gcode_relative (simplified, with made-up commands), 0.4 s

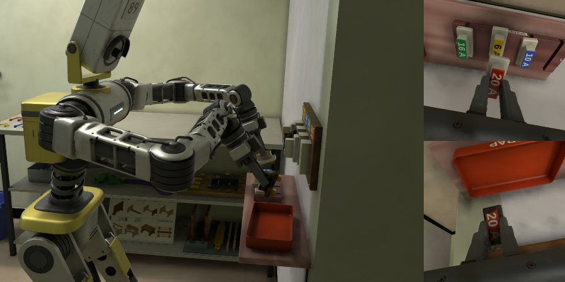R 513 -54 173, 59 -1 -80, 1 100 0, 17. L 516 307 142, 42 -1 -91, 7 100 2, 17. Camera 483 -1155 576, -9 96 -27, 99 10 2

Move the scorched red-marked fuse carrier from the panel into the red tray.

T1 G91 G1 X-3.8 Y21.8 Z-66.1 A0.2 B13.7 C0.4 S0.4
T2 G91 G1 X-1.3 Y-93.7 Z24.7 A-0.5 B-15.6 C0.4 S0.0
